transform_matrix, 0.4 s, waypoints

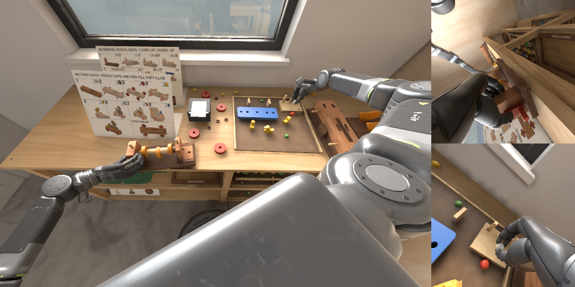R 421 -715 81, 0 -1 -100, 88 -47 0, 8, tips 15 34 124, 24 57 126, 7 58 125, -10 40 59, -21 40 53. L 468 138 62, 74 -60 -31, 65 75 9, 39, tips 15 -19 125, 21 -73 125, 4 -73 125, -13 -74 122, -28 -76 109. Base. Head -27 55. Camera 64 -34 603, 49 -26 -83, -46 -89 1
right matrix: 0.468 0.884 -0.004 0.421 0.884 -0.468 -0.006 -0.715 -0.007 -0.001 -1.000 0.081; gripper: 0.008; thumb: 0.015 0.034 0.124; index: 0.024 0.057 0.126; middle: 0.007 0.058 0.125; ring: -0.010 0.040 0.059; little: -0.021 0.040 0.053
left matrix: -0.175 0.653 0.736 0.468 0.269 0.751 -0.603 0.138 -0.947 0.093 -0.307 0.062; gripper: 0.039; thumb: 0.015 -0.019 0.125; index: 0.021 -0.073 0.125; middle: 0.004 -0.073 0.125; ring: -0.013 -0.074 0.122; little: -0.028 -0.076 0.109
base: 0.000 0.000 0.000
head: -0.475 0.968

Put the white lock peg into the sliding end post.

right matrix: 0.414 0.910 -0.009 0.456 0.910 -0.414 -0.004 -0.619 -0.007 -0.007 -1.000 0.105; gripper: 0.000; thumb: 0.017 0.046 0.121; index: 0.022 0.051 0.124; middle: 0.006 0.053 0.123; ring: -0.010 0.041 0.057; little: -0.021 0.041 0.051
left matrix: -0.170 0.658 0.733 0.467 0.273 0.747 -0.607 0.137 -0.947 0.097 -0.306 0.063; gripper: 0.024; thumb: 0.016 -0.044 0.118; index: 0.021 -0.054 0.120; ring: -0.012 -0.074 0.122; little: -0.027 -0.076 0.109
head: -0.476 0.967
